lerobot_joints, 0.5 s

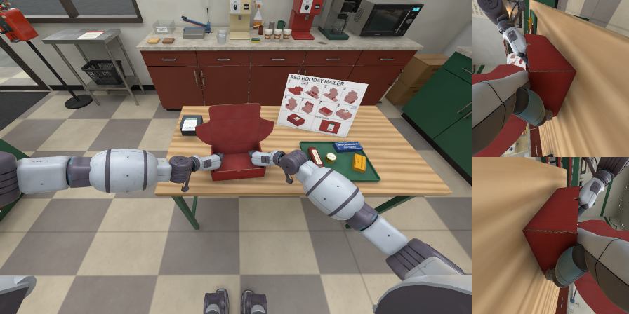R joints 30 39 -39 103 47 -32 -74, 686 -122 28, 79 -2 -61, 0 100 -2, 3, tips 19 44 152, 31 67 152, 7 69 154. L joints 77 51 -106 110 -13 -29 25, 655 130 33, 76 13 -64, -16 99 1, 5, tips 15 -53 151, 30 -79 152, 5 -79 153. Torso joints 544. Base. Head 0 52. Camera 130 1 716, 62 0 -79, 0 -100 0
{"right_j1.pos": 30.1, "right_j2.pos": 38.6, "right_j3.pos": -39.4, "right_j4.pos": 103.3, "right_j5.pos": 47.4, "right_j6.pos": -32.4, "right_j7.pos": -73.9, "right_grip.pos": 3, "right_thumb_x.pos": 19.1, "right_thumb_y.pos": 44.1, "right_thumb_z.pos": 152.3, "right_index_x.pos": 31.1, "right_index_y.pos": 66.9, "right_index_z.pos": 152.2, "right_middle_x.pos": 6.6, "right_middle_y.pos": 68.5, "right_middle_z.pos": 154.4, "left_j1.pos": 76.6, "left_j2.pos": 51.4, "left_j3.pos": -106.0, "left_j4.pos": 109.7, "left_j5.pos": -13.4, "left_j6.pos": -29.1, "left_j7.pos": 25.3, "left_grip.pos": 4, "left_thumb_x.pos": 14.7, "left_thumb_y.pos": -53.3, "left_thumb_z.pos": 151.4, "left_index_x.pos": 29.9, "left_index_y.pos": -79.2, "left_index_z.pos": 151.7, "left_middle_x.pos": 5.4, "left_middle_y.pos": -78.6, "left_middle_z.pos": 152.7, "t1.pos": 544.0, "forward.pos": 0.0, "left.pos": 0.0, "turn_left.pos": 0.0, "pan.pos": 0.1, "tilt.pos": 52.0}

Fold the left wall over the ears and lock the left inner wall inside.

{"right_j1.pos": 30.3, "right_j2.pos": 38.4, "right_j3.pos": -39.6, "right_j4.pos": 102.8, "right_j5.pos": 47.4, "right_j6.pos": -31.6, "right_j7.pos": -74.5, "right_grip.pos": 0, "right_thumb_x.pos": 25.6, "right_thumb_y.pos": 78.4, "right_thumb_z.pos": 137.3, "right_index_x.pos": 29.4, "right_index_y.pos": 50.5, "right_index_z.pos": 144.5, "right_middle_x.pos": 6.9, "right_middle_y.pos": 55.5, "right_middle_z.pos": 148.3, "left_j1.pos": 72.8, "left_j2.pos": 51.2, "left_j3.pos": -103.2, "left_j4.pos": 107.6, "left_j5.pos": -20.7, "left_j6.pos": -27.0, "left_j7.pos": 26.7, "left_grip.pos": 0, "left_thumb_x.pos": 23.1, "left_thumb_y.pos": -66.3, "left_thumb_z.pos": 147.7, "left_index_x.pos": 30.0, "left_index_y.pos": -84.8, "left_index_z.pos": 153.4, "left_middle_x.pos": 6.4, "left_middle_y.pos": -77.6, "left_middle_z.pos": 152.7, "t1.pos": 541.7, "forward.pos": 0.0, "left.pos": 0.0, "turn_left.pos": 0.0, "pan.pos": 0.1, "tilt.pos": 52.0}
